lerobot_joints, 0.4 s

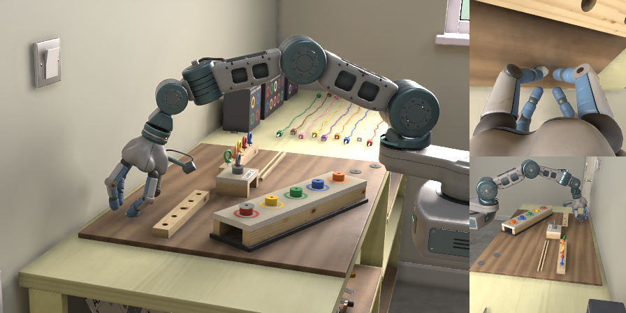R joints 19 -40 59 55 -4 44 -32, 788 188 39, 34 18 -92, 49 80 34, 33, tips 0 -25 157, 27 0 157, 0 27 157, -27 0 158. Torso joints 568. Base. Camera 112 1625 614, 27 -92 -28, -96 -29 3
{"j1.pos": 18.6, "j2.pos": -39.9, "j3.pos": 59.1, "j4.pos": 54.8, "j5.pos": -3.7, "j6.pos": 43.8, "j7.pos": -32.2, "grip.pos": 21, "thumb_x.pos": 0.0, "thumb_y.pos": -25.3, "thumb_z.pos": 156.6, "index_x.pos": 26.9, "index_y.pos": 0.0, "index_z.pos": 157.1, "middle_x.pos": 0.0, "middle_y.pos": 26.8, "middle_z.pos": 157.3, "ring_x.pos": -26.7, "ring_y.pos": 0.0, "ring_z.pos": 157.7, "t1.pos": 568.1, "forward.pos": 0.0, "left.pos": 0.0, "turn_left.pos": 0.0}

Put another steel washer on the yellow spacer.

{"j1.pos": 22.7, "j2.pos": -47.4, "j3.pos": 56.2, "j4.pos": 59.8, "j5.pos": -1.3, "j6.pos": 44.0, "j7.pos": -30.9, "grip.pos": 22, "thumb_x.pos": 0.0, "thumb_y.pos": -27.1, "thumb_z.pos": 157.2, "index_x.pos": 27.2, "index_y.pos": 0.0, "index_z.pos": 156.8, "middle_x.pos": 0.0, "middle_y.pos": 27.3, "middle_z.pos": 157.0, "ring_x.pos": -26.6, "ring_y.pos": 0.0, "ring_z.pos": 157.8, "t1.pos": 568.8, "forward.pos": 0.1, "left.pos": 0.0, "turn_left.pos": 0.0}
